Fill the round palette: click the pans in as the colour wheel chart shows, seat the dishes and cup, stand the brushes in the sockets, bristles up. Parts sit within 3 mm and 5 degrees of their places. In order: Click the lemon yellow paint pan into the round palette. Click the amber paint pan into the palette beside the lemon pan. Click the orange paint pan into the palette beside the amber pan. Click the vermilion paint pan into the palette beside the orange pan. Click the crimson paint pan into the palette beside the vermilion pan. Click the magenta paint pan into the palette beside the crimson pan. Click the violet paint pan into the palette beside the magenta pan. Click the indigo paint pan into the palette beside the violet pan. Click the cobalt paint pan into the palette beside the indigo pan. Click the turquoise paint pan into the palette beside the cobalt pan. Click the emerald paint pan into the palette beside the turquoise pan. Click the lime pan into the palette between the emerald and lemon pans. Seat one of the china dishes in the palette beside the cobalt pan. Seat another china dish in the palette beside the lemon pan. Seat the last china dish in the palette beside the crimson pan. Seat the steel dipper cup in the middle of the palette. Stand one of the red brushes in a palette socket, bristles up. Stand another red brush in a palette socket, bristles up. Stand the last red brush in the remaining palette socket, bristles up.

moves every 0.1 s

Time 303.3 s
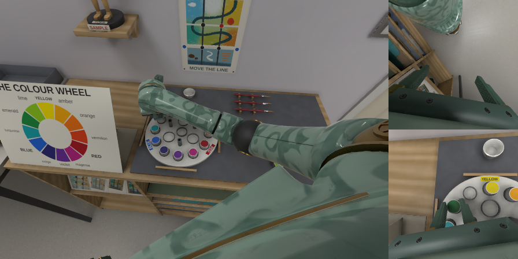C556 R467639365491588546599501516030e536598309 L419685233497600509423504436110e447608165 E470555

hold
R501505498
R501510497
R501510498
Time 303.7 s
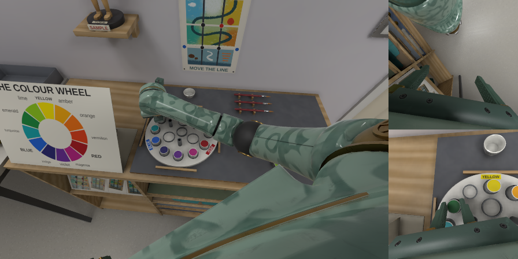C556 R467642364492588546599501516030e537598308 L419685233497600509423503436110e447608165 E470555

R501508500
R501507500
R500507500
R501508500
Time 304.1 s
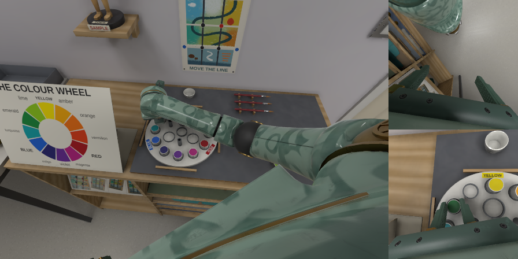C556 R467644364491588547599501516030e537598308 L419685233497600509423504436110e446608165 E470555

R501511500
hold
R501508500499500499500
R501502500
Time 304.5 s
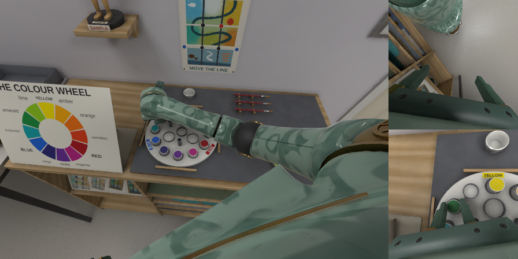C556 R467644364492588548599500517030e537598308 L419685233497600509423504436110e446608165 E470555

R501496500
R501495500
hold
hold
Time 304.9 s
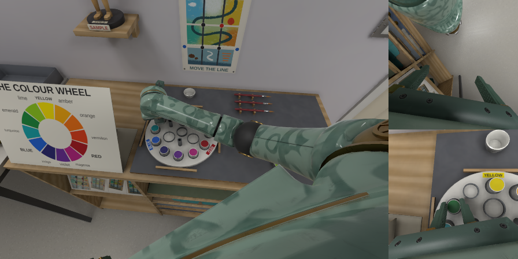C556 R467644364492588546599501517030e537598308 L419685233497600509423504436110e447608165 E470555

hold
R501496500500500500512
hold
hold
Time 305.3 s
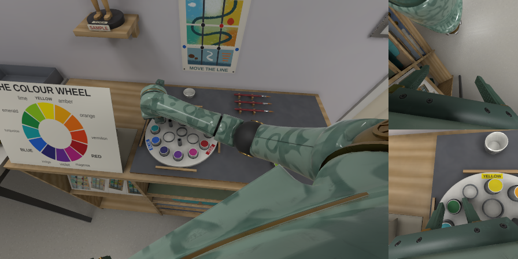C556 R467643364491588546599501517042e537598308 L419685233497600509423504436110e447608165 E470555

hold
hold
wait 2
R503488498
R508477496499501499500
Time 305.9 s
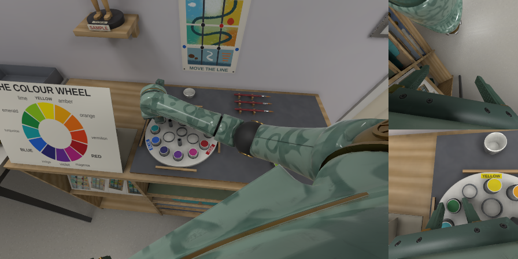C556 R468641363491588546599501517042e538598308 L419685233497600509423504436110e447608165 E470555

R523475490496502499500
R539479482494502499500
R547485478494502499500
R549490478494502498508
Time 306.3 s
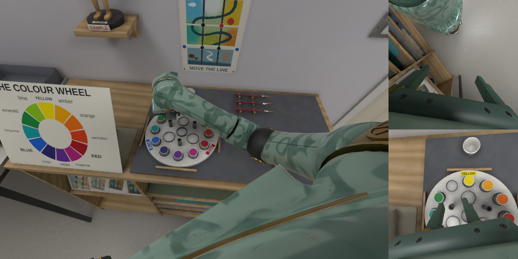C556 R482632357493591540599501514042e548603304 L419685233497600509423504436110e446608165 E470555

R550494477493502498500e531513481
R551495477493502498500e531511479
R551496477493503498500
R551497477493503498500
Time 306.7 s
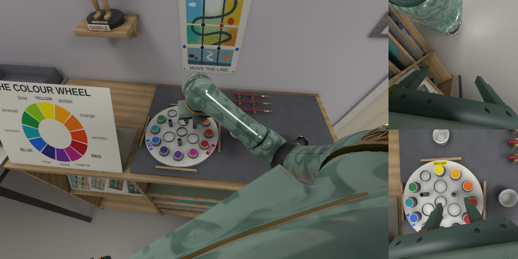C556 R504629346496595532599501511050e563607296 L419685233497600509423504436110e447608165 E470555

R550499477493502498500
R550499476493502499500e552488490
R550500476493502499500
R551501475493502498500
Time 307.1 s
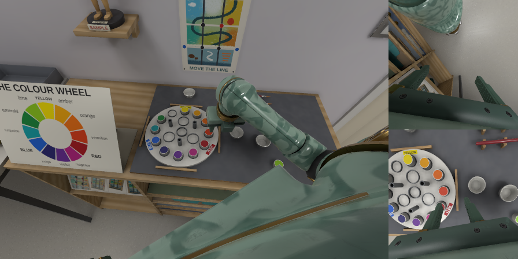C556 R526628336497597523600501508050e584603289 L419685233497600509423504436110e446608165 E470555

R551501476493502499500e547482476
R550501476493503499500e542482469
R550503476493503499500e536483464
R551504475493502499500e530484458
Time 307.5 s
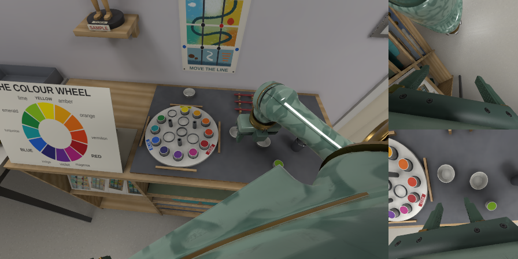C556 R548629326499599513600501504050e603596275 L419685233497600509423504436110e447608165 E470555

R550504475493502499500e522486455
R549506476493502499500e514488453
R546512478494502498500e505493455
R540517481494502498500e497499461
